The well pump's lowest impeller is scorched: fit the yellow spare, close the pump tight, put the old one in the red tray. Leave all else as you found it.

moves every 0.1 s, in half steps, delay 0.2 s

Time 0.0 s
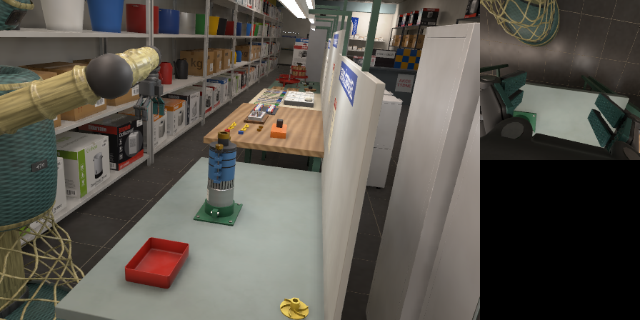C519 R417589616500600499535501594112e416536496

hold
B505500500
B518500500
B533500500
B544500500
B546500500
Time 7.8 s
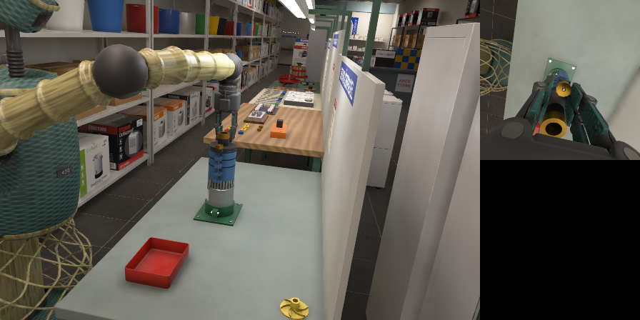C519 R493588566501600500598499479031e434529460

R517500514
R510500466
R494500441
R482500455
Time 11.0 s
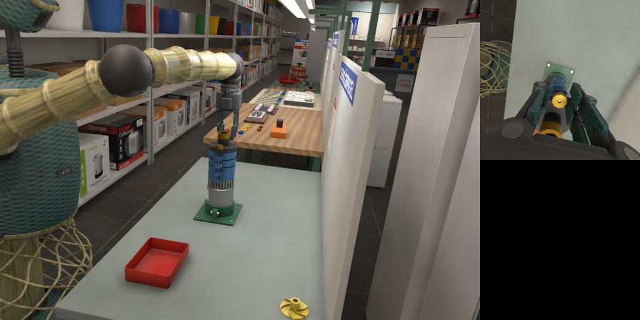C519 R494588572501600499598499479031e435529466

R494500441
R482500455
R475500491
R489500535
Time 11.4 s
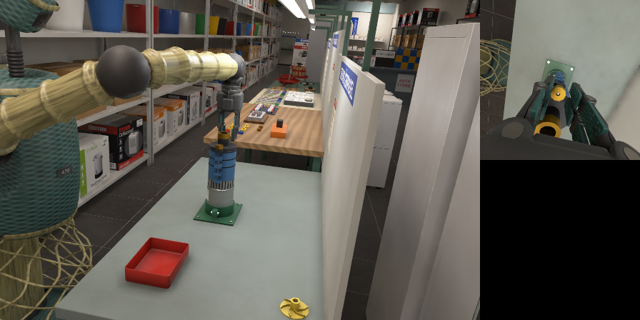C519 R494588566500600499598500479030e435529463

R502500561
R516500546
R518498513
R510498466
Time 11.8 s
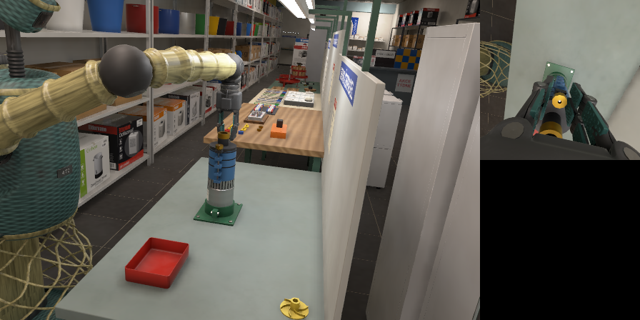C519 R494588572501600499598499479030e435529466

R494500441
R482500455
R474500492
R489498535
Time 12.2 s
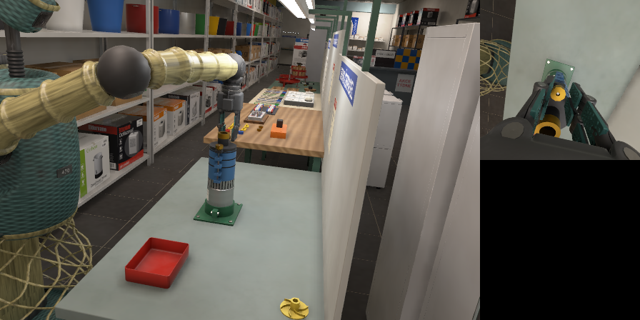C519 R494588566500600499598500479030e435529463

R505500560
R515500547
R518500513
R511498465
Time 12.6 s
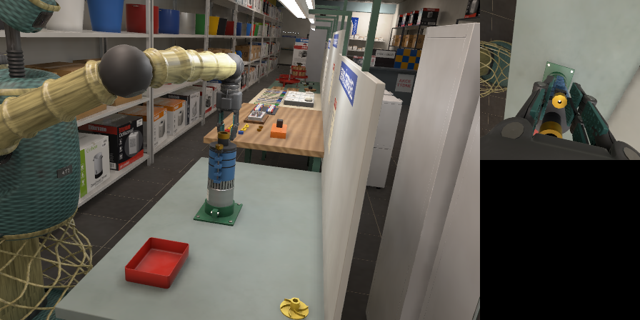C519 R494588572501600499598499479030e435529466

R494500441
R481500457
R476500493
R488498537
